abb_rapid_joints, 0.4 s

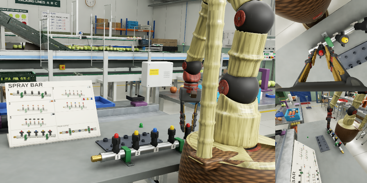R joints 12 -10 38 126 0 25 17, 344 -64 959, 0 0 -100, 48 88 0, 32. Torso joints 263. Base. Camera -601 763 1337, 85 -50 -18, -50 -87 4
MoveAbsJ [11.7,-10.1,38.2,126.5,-0.2,25.5,17.4], vmax, fine, tool0;
g_MoveTo 31.8;
Set_torso [263.5];
Set_base [0.0,0.0,0.0];

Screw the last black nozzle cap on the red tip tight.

MoveAbsJ [11.6,-10.2,38.2,126.5,-0.2,25.6,35.5], vmax, fine, tool0;
g_MoveTo 0.0;
Set_base [0.1,0.0,0.0];
